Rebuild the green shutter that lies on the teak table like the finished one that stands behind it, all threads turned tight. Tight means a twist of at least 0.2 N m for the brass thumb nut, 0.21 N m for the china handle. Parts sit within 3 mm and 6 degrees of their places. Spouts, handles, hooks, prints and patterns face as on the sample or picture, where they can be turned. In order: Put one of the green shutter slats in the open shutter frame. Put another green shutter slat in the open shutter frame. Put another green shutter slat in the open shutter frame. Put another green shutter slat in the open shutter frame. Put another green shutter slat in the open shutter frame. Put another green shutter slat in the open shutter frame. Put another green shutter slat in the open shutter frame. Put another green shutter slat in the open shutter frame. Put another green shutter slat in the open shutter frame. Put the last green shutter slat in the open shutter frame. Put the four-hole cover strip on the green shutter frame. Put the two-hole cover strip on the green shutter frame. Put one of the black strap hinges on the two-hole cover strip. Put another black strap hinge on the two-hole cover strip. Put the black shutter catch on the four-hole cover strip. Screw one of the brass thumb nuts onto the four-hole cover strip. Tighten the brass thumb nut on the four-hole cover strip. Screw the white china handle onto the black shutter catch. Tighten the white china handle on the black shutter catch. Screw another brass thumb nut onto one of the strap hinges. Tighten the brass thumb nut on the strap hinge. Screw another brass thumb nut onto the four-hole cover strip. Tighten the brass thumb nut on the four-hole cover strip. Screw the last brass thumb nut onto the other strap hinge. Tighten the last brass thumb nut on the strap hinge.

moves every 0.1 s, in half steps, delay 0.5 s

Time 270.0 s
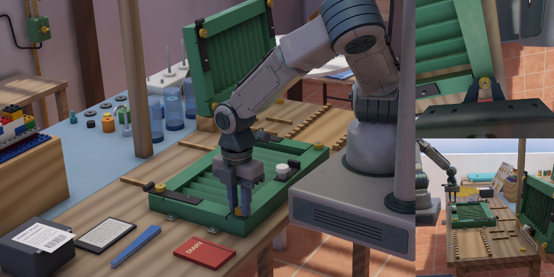C523 R507691589500600501571500429024e558575548

R502498499500374500500e488464547
R500500500500374500500
R501500502500374500500
R500500500500376500500e486472550
R500498500500376500500
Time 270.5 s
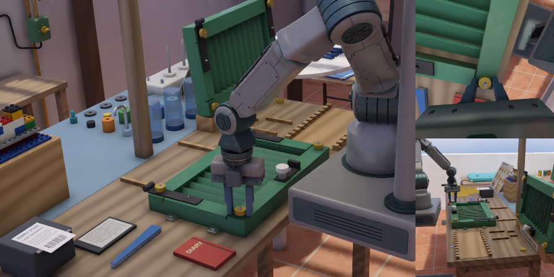C523 R507691589500600501599500484033e557571552

R500500500500374500500
R501500502500374500500e485480549
R501500502500376500500
R502498499502376499500
R500498500502376499500
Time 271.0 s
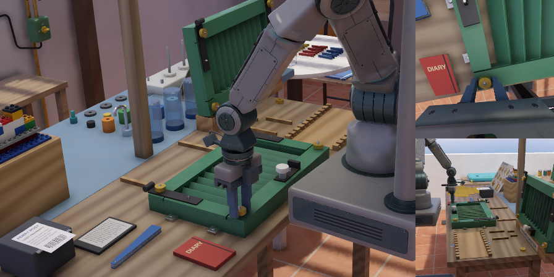C523 R507691589499600501557500582033e554562565

R498500501500374500500e488490542
R500500500499374498500
R500500500500376500500
R500498500500376500500
R501500502500376500500e487494536
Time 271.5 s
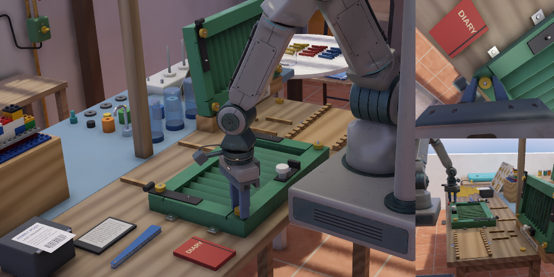C523 R507691589500600501451499587033e550556578

R500500500500376500500
R500500500500376500500
R500500500500376500500
R500500500500376500500e490498532
R500500500500384500500
